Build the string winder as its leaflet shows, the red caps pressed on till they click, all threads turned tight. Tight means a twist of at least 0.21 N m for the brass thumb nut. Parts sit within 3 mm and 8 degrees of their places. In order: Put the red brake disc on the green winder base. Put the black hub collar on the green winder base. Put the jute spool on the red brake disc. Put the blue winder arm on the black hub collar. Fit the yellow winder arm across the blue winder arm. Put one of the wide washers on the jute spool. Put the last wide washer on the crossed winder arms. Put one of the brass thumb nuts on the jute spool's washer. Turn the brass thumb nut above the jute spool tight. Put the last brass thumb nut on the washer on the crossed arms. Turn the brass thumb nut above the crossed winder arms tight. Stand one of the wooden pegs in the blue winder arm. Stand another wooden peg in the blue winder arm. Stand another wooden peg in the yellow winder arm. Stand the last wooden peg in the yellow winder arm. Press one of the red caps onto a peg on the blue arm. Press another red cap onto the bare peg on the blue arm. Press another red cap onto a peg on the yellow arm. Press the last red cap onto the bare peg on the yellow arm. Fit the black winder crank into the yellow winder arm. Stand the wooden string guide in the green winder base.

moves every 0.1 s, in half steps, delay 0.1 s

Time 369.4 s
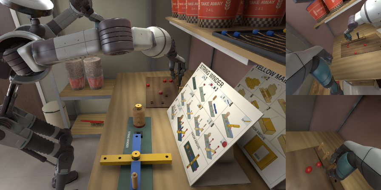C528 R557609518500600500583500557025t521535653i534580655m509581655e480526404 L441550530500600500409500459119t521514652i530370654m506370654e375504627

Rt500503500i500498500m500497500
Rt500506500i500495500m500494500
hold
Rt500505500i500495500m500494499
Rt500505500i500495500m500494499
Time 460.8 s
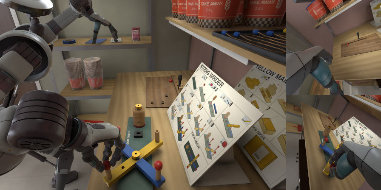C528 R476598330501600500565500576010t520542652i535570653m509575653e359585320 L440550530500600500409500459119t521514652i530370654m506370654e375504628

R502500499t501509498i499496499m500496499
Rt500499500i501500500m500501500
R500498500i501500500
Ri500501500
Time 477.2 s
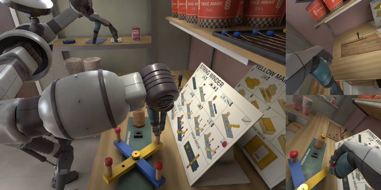C528 R516598367500600500526500597010t522542653i534571654m510574655e404558321 L441550530500600500409500459119t521514652i530370654m506370654e375504628

hold
Rt503527490i497488495m499485493
R502504499t501509498i498496499m499495498
R502500499t500499500i499501500m499500500
R500500500m500501500
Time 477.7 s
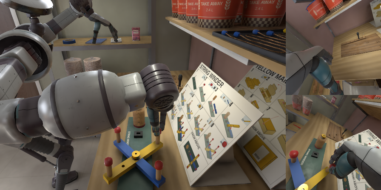C528 R516598367500600500526500597012t522541653i534572654m509575655e404558321 L441550530500600500409500459119t521514652i530370654m506370654e375504628

R499498498t500500499i500501500
Rt500500499i500501500m501501500
R500496500t500498500i500503500m500503500
R500492500t500494500i500508500m500507499
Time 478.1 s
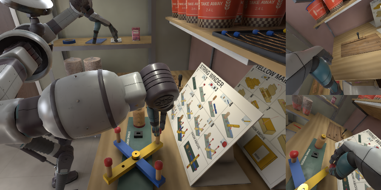C528 R516598367500600500526500597015t522539653i534573654m510577656e404558321 L441550530500600500409500459119t521514652i530370654m506370654e375504628

R500488500t500490501i500513500m499510499
R500484500t500493500i499509500m500506499
R500480500t500497500m500502500
R500480500
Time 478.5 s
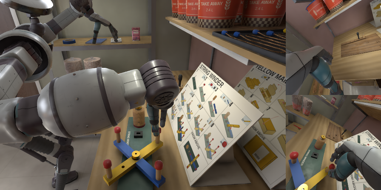C528 R516595367500600500526500597034t521531653i534585654m509586654e404558321 L441550530500600500409500459119t521514652i530370654m506370654e375504628

R500484500t500501500i500499500m500499500
R500490500
hold
hold
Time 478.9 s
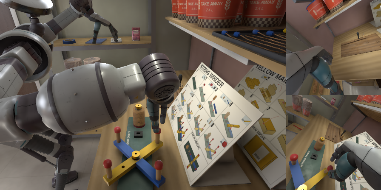C528 R516592367500600500526500597032t522532653i533584654m509585655e405558321 L441550530500600500409500459119t521514652i530370654m506370654e375504628

hold
R502496506500504500500t500499500i500501500m500501500
R505490516500506500500
R510482533500510500500
R513478550500516500500
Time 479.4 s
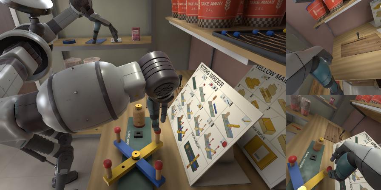C528 R517590369500600500529500596034t521531653i533585654m509585655e406557321 L441550530500600500409500459119t521514652i530370654m506370654e375504628

R520480573500522500500
R525482589500526500500
R531488600499530498500
R532494604500530497500
